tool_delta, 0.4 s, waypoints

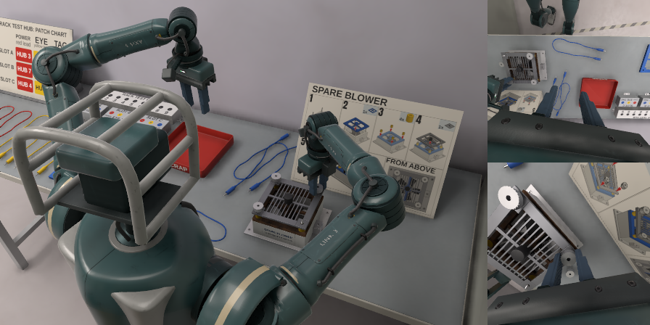R 140 861 858, -1 100 0, 80 0 60, 25. L -159 614 918, 1 100 0, -78 1 62, 42. Base. Camera 968, -5 66 75, 100 7 0

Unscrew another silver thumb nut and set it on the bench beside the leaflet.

R500501499499500405494 L500500500 B500500500
